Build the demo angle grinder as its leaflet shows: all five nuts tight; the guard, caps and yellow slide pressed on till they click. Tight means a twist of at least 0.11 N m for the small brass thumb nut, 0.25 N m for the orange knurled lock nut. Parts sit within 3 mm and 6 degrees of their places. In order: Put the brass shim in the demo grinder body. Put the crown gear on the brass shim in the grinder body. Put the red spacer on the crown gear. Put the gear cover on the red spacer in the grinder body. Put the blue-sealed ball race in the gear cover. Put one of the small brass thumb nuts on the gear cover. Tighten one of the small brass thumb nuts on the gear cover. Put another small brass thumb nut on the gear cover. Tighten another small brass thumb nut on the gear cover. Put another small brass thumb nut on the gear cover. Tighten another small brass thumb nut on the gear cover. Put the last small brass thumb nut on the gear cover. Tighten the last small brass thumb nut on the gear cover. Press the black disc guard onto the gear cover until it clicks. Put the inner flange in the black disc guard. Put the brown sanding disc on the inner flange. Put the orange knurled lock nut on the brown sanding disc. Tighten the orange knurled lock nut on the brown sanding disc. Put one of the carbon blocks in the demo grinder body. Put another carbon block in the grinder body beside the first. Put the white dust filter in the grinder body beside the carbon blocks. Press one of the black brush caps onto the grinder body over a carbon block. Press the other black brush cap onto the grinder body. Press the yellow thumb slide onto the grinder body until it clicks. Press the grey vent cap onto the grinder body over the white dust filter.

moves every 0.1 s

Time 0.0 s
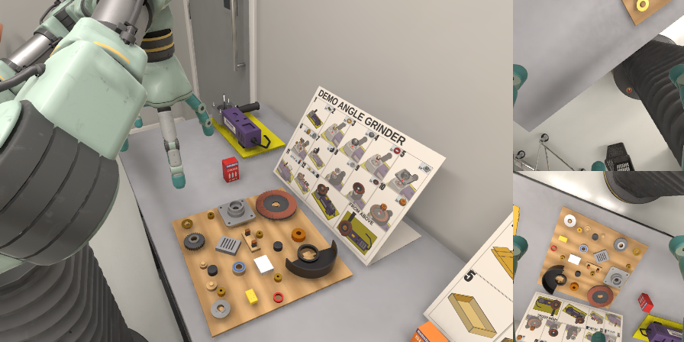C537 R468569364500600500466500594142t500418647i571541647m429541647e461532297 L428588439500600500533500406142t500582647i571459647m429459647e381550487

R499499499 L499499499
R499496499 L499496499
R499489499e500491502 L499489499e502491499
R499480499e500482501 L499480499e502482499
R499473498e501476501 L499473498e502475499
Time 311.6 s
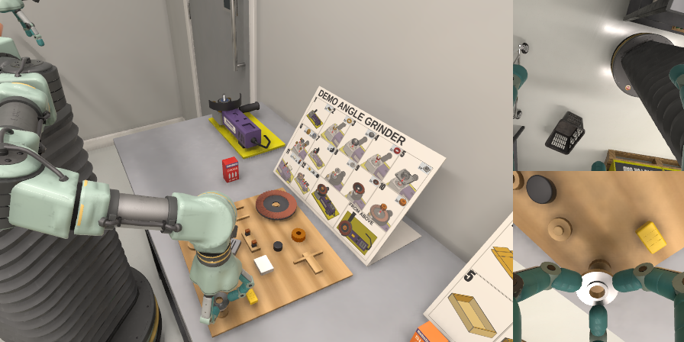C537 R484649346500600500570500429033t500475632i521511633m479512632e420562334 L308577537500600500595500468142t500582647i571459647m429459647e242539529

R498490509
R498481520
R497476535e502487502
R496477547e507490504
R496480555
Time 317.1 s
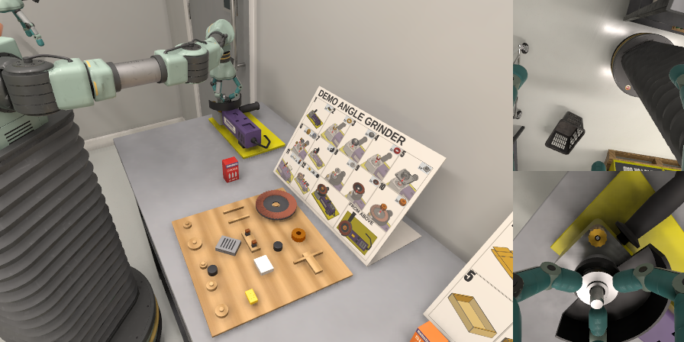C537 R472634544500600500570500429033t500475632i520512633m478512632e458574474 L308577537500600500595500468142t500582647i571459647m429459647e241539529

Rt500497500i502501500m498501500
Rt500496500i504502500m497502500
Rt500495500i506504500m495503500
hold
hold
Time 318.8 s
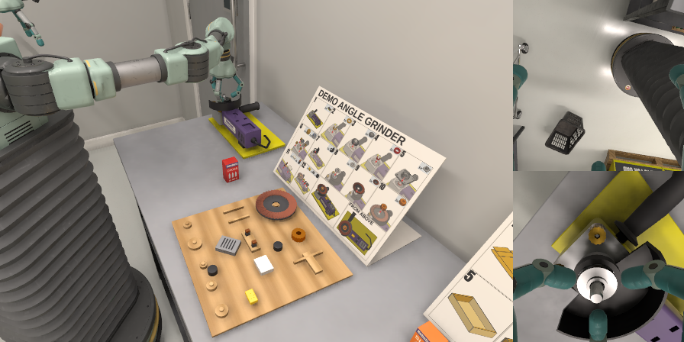C537 R472631544501600500570500429046t500469632i527516633m473515632e458573474 L308577537500600500595500468142t500582647i571459647m429459647e241539529

R499476498
R499478499
R499482499
R499489499
hold
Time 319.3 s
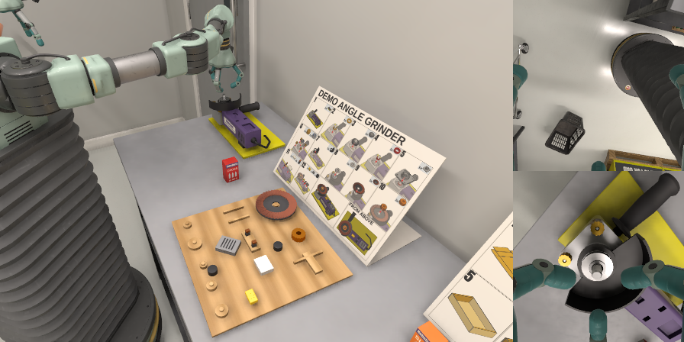C537 R472622544500600500570500429046t500469632i527516633m473515632e458567474 L308577537500600500595500468142t500582647i571459647m429459647e241539529

R499498498
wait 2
Rt500498502i502501502m498501502
Rt500488510i511506510m489507510
Rt500471515i527515515m473516515
Rt500460512i535520512m465521512
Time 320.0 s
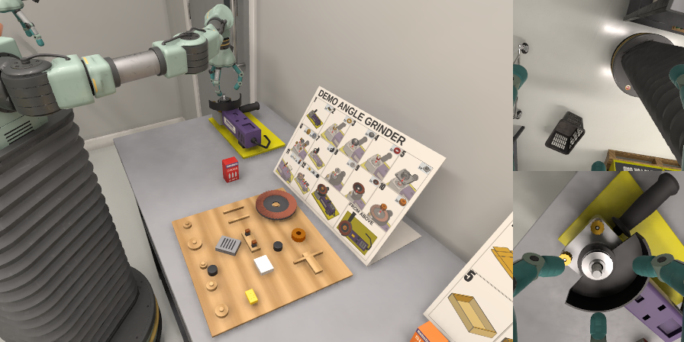C537 R472622544500600500570500429073t500455643i539522643m461522643e458567474 L308577537500600500595500468142t500582647i571459647m429459647e241539529

Rt500467505i531518504m469518504
Rt500479499i519511499m481511499
Rt500489498
Ri503502499
hold
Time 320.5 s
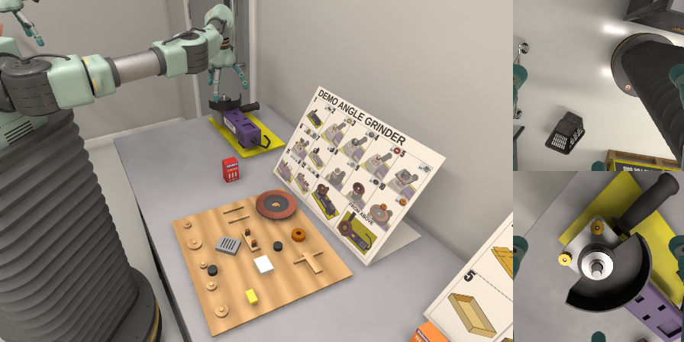C537 R472622544500600500570500429142t500418647i571541647m430541647e458567474 L308577537500600500595500468142t500582647i571459647m429459647e241539529

hold
R503495487t500510500i493496500m507496500
R508493475t500509501i496498501m503498501
R514493459500499500500t500505501i494497502m506497502
R517496448t500502499i497499499m503498499
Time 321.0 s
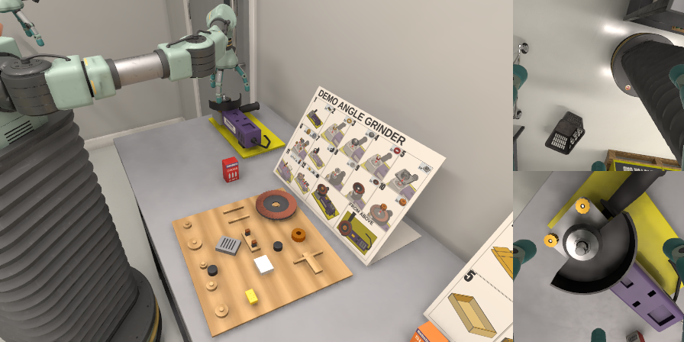C537 R476621534501600500571500430134t500426648i565538648m435538648e464567466 L308577537500600500595500468142t500582647i571459647m429459647e241539529

R519500441t500501499i498499499m502499499e526507448 Le502500501
R520502440m501499498
R520504441t500503500i498498499m502499499
R520504442499499501500t500501501i497498501m503498501
R519505442t500506502i492495502m508495502
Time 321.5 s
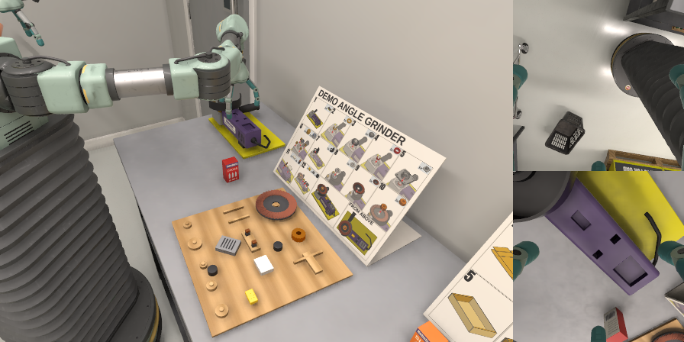C537 R486622507500600500572500430125t500429647i561535647m439535647e475569439 L308577537500600500595500468142t500582647i571459647m429459647e241539529

R519506441t500500501i499500500m502499500
R519507441t500503500i495497500m505497500
R519507441500499500500t500499499i502501499m497502499
R519508441t500502499i498499500m502499500
R519509442t500498499i503502499m496502499
